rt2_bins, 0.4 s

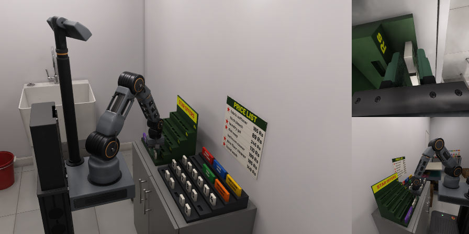R 381 226 61, 0 1 -100, -100 1 0, 25. Base. Camera -90 -1188 978, 35 84 -42, 93 -37 4

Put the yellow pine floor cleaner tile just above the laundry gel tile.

0 130 122 148 128 128 128 187 128 128 128
